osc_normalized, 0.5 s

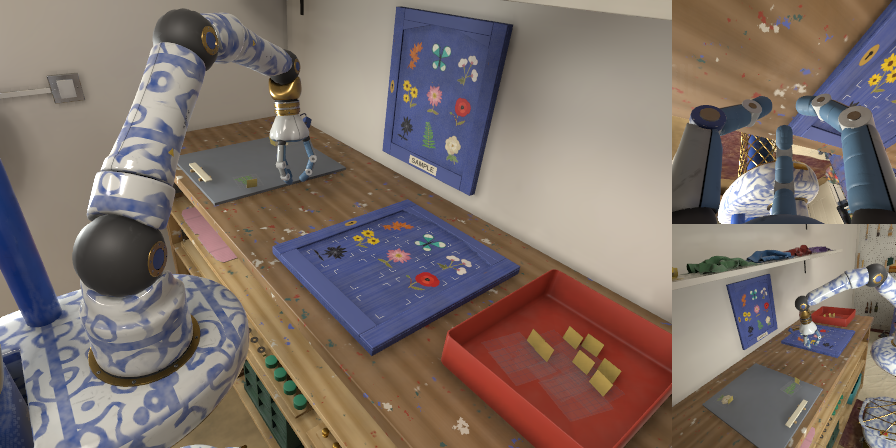R 498 290 124, -4 -20 -98, 1 -98 20, 28, tips 0 -22 146, 19 11 147, -19 11 146. Base. Camera 7 -542 593, 51 68 -53, 81 -58 3

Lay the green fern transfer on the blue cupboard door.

[-0.063, 0.077, 0.027, 0.012, -0.046, -0.152, 0.61, 0.000, 0.000, 0.000, 0.000, 0.000, 0.000, 0.000, 0.000, 0.000, 0.000, 0.000, 0.000]
